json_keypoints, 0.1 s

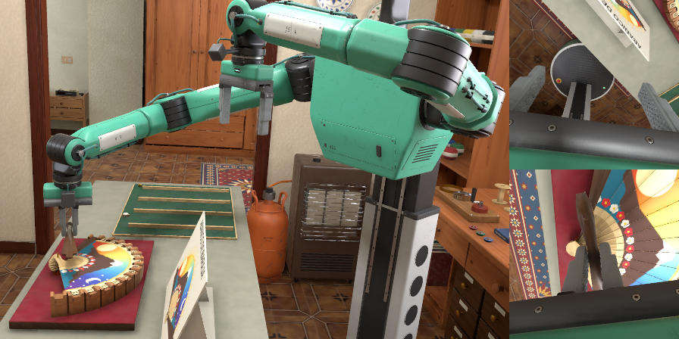R 695 -414 124, 0 1 -100, -92 40 1, 15. L 498 -8 461, 0 0 -100, 0 -100 0, 110. Base. Camera 1213 806 672, -65 -70 -27, -74 66 7
{"right": {"points": [695.2, -415.2, 243.7, 710.7, -421.2, 123.6, 678.9, -407.5, 123.8]}, "left": {"points": [498.4, -8.3, 580.5, 498.4, -73.3, 460.5, 498.4, 56.7, 460.5]}, "base": [0.0, 0.0, 0.000]}

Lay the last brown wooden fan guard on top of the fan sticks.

{"right": {"points": [737.3, -383.8, 241.7, 746.2, -386.9, 121.6, 727.7, -379.2, 121.7]}, "left": {"points": [498.7, -7.7, 580.2, 498.6, -72.8, 460.2, 498.6, 57.2, 460.1]}}
